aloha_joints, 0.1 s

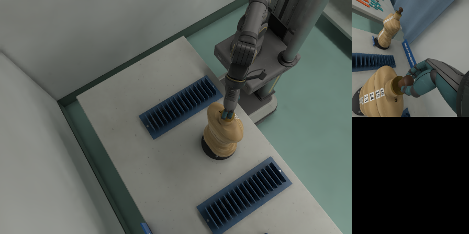R joints -8 0 31 91 -2 52 4, 408 288 404, -1 0 -100, 82 58 -1, 24, tips 12 21 104, 18 57 105, 3 58 105. Torso joints 484. Base. Camera 714 523 1302, -15 -33 -93, -84 54 -6
[-0.135, 0.003, 0.535, 1.592, -0.031, 0.910, 0.066, 0.30, 0.012, 0.021, 0.104, 0.018, 0.057, 0.105, 0.003, 0.058, 0.105, 0.484, 0.000, 0.000, 0.000]

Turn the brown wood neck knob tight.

[-0.259, 0.082, 0.607, 1.517, -0.536, 1.121, 0.906, 0.12, 0.016, 0.048, 0.095, 0.017, 0.040, 0.100, 0.004, 0.049, 0.102, 0.484, 0.000, 0.000, 0.000]
